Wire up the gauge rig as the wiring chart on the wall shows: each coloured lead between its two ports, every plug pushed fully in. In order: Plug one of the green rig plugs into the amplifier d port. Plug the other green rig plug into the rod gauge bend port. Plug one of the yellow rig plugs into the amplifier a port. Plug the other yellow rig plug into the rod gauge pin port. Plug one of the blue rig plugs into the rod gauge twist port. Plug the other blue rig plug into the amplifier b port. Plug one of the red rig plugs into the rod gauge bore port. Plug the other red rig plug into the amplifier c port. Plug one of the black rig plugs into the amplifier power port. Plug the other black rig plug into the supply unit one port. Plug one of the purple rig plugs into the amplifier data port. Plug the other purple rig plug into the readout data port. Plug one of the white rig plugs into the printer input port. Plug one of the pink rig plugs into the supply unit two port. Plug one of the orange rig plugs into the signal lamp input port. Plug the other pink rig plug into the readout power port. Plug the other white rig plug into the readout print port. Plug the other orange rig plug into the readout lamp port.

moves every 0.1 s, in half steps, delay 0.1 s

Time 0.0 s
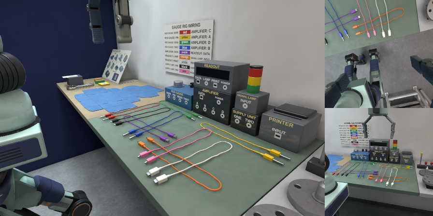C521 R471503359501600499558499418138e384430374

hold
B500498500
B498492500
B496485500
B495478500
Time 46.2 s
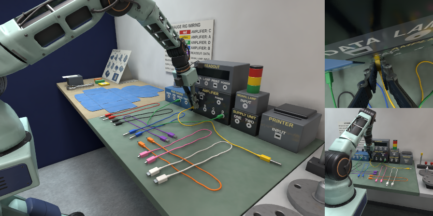C521 R536575464532592521557499418012e469475384

hold
R501500501
hold
hold
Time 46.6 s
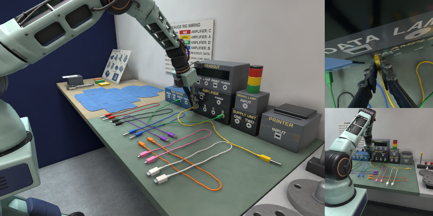C521 R536575464533592522557500418012e468473384

hold
R500498500503500497500
hold
R497496500
hold
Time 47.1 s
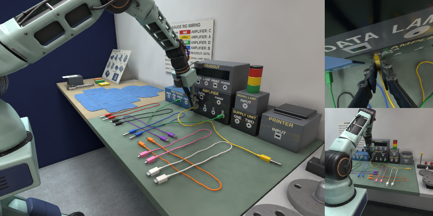C521 R536575464534591523557500418012e468473383

hold
R500498500
hold
hold
hold
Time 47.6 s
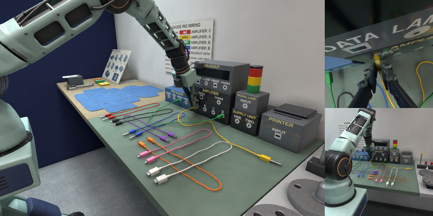C521 R536575464534591523557500418012e468473383

R500500500
hold
hold
hold
R500500500500500500516
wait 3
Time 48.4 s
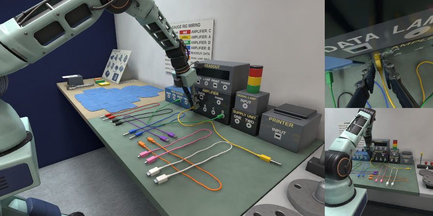C521 R536575464534591523557500418028e468473383

R497498497
R489486492
R478474485
R471468478
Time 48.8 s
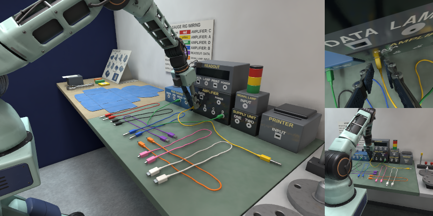C521 R533572463534591523557500418028e466469382

R474466469501502501500
R486470456501512501500
R503478442499522501500
R520488436499528501500
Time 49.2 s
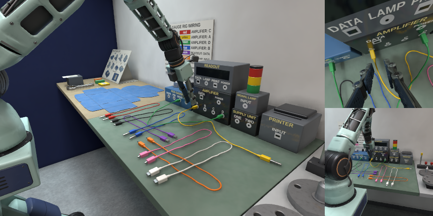C521 R530566453536591521550501413028e461460377

R534492433500532500500
R540494430500534500500
R537496430499534501500
R539496427497536500500e500496489
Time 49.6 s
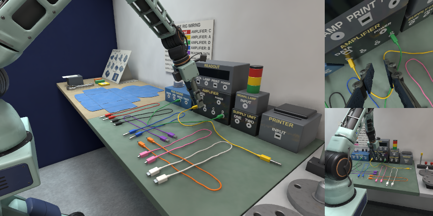C521 R538565438539591512527501404028e459457374

R541494426499536499500
R544494423499538499500
R544494420500538500500
R545494418500540500500
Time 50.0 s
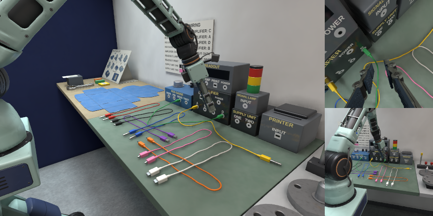C521 R547563421542591501499501400028e459457372

R546494417500540500500
R548494416497542500500
R549494411497544500500
R550494410499544499500
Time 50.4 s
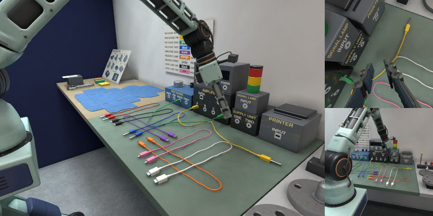C521 R556562405540591489472501404028e461459371

R552498408499544499500e531528488
R552510408500544500500
R549524414500542500500
R541540428499534499500
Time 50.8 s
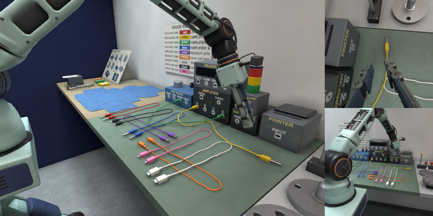C521 R568564383533591475439501421028e470468369

R531548447499526499500
R520542461499518499500
R514528477499510499500
R505512491
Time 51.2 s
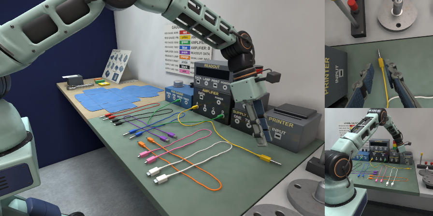C521 R573572374529591470428500430028e475475369

R501504499500502500500
hold
hold
R499510501
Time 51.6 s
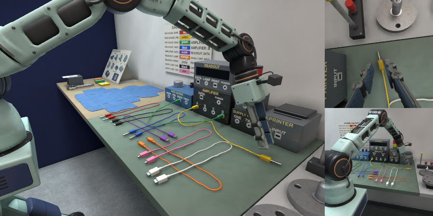C521 R574573374529591470427500431028e476477369

R499522499500502500500
R499534499500504500500
R499538499
R499534499
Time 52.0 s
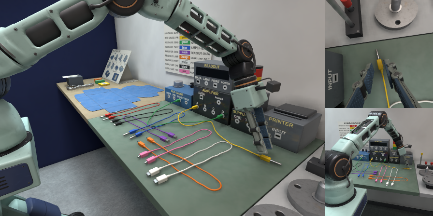C521 R573579373528591469426500433028e478480370

R501524499
R500512500
hold
hold
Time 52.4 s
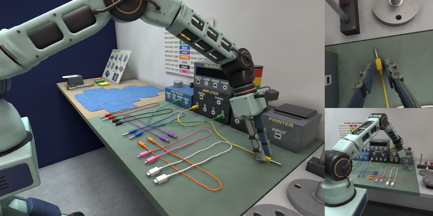C521 R573582373528591469426500433028e478481370

R500500500
R500502500500500500472
hold
hold
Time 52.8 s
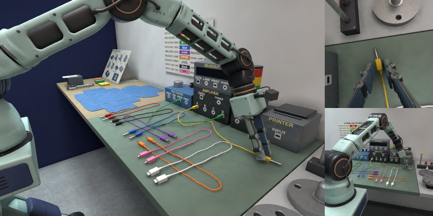C521 R573583373528591469426500433021e478481370

hold
hold
hold
R500490500
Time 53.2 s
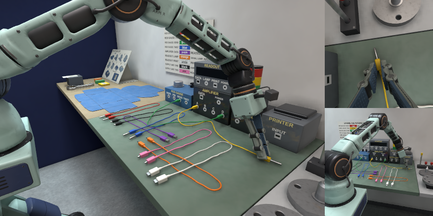C521 R573583373528591469426500433012e478481370

R500474500
R500464500
R500464500
R500472500
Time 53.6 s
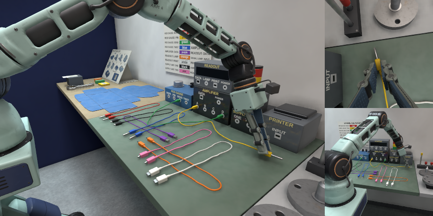C521 R573577373529591470426501433012e477479370

hold
hold
hold
R497484506500496500500
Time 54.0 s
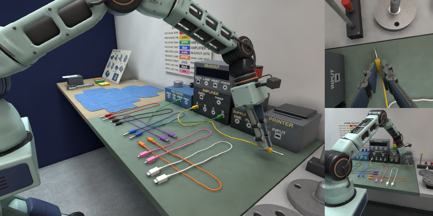C521 R573575373528591469426500433012e476477369

R493466513500488500500
R488444521500480500500e477458486
R482432527500474500500e470448482
R477420533500470500500
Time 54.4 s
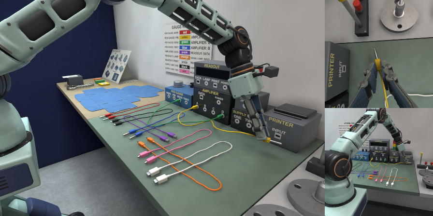C521 R571566377532591473434501425012e473472368

R471422544499468501500
R462442560500468503500
R451468575500470503500
R444490582500472500500
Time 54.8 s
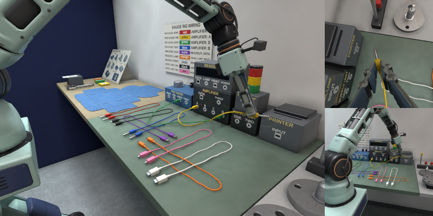C521 R562551390537591482456500410012e462458367

R441504585500474500500
R441510585501476501500
R442512586501476501500e481488515
R442510583500476503500e483490515
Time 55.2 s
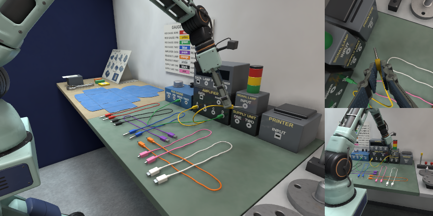C521 R551552406540591488472500404012e457454370

R442510583500476503500e482492519
R442510583500476500500e483494520
R442510583500476500500
R445510583501476501500
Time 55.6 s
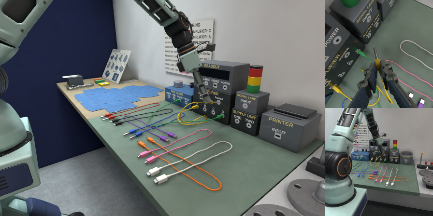C521 R537555427541591496492499400012e452452375

R445510583501476501500
R442512583501476501500
R442510583500476500500
R444510582500476500500
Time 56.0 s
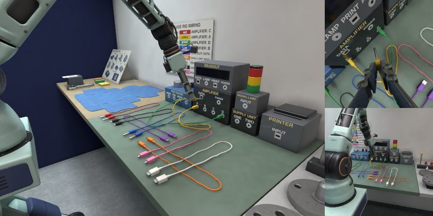C521 R525557445541591504510500401012e449453381

R445510583501476501500
R445510580501476501500e498514526
R445510580500476500500e498516528
R444510582501476499500e496516530
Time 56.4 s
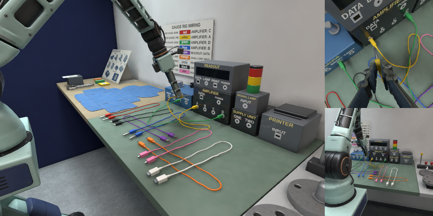C521 R513559463539591511528499404012e448456387

R445510583501476501500
R448510580501478501500
R449512579501478501500
R456520577501476499500
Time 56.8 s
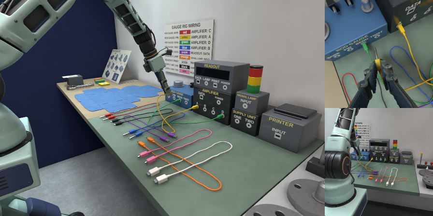C521 R503561479537592517542500409012e448459393

R469532573501478499500
R493546554501484501500
R513552535501488501500
R520546519503492500500
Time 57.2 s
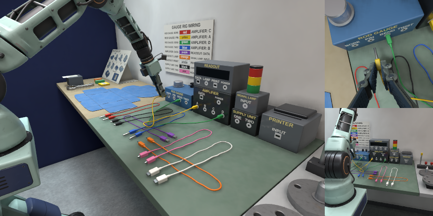C521 R499571493533592522555500417012e450470403

R517532511501494499500
R509514505
R503504500
hold
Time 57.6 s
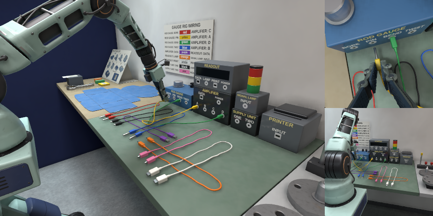C521 R501575495533591523558500418012e452473404

R500500500
hold
R503500503
R506498506
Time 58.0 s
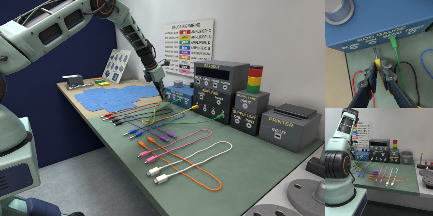C521 R501575495533591523558500418012e452474404

R507498507
R509498508
R510498507
R510500507
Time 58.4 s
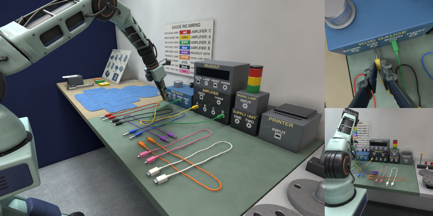C521 R503575496533591523558500418012e452475405

R509500505
R509500508
R510498507
R510500507
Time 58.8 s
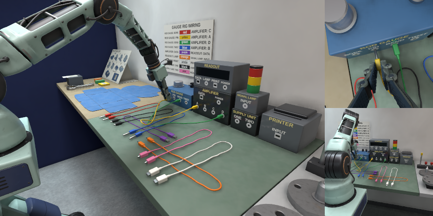C521 R505575498533592523558500418012e453478406

R510500507
R510500507
R511500508
R511500508
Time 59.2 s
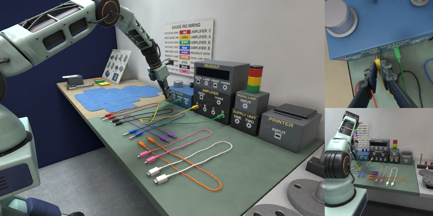C521 R507575499533592523558500418012e454480407

R511500508
R514500508
R516500510
R519500512
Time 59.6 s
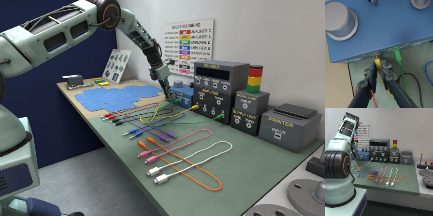C521 R508575500533592522557499418012e454482408

R519500512
R519500512
R519500512
R520500514
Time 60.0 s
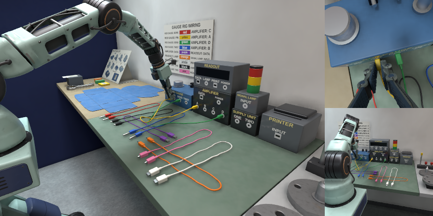C521 R510575501532592522557499418012e455485409

R522500515
R501504501500500500500
R501502501503500497500
hold
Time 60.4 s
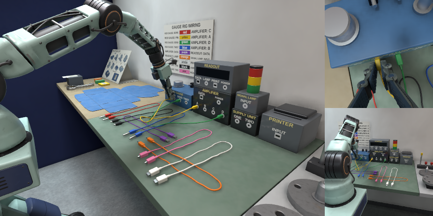C521 R510575501532592522557499418012e455485410

hold
hold
hold
R504500501503500500500
R501500499
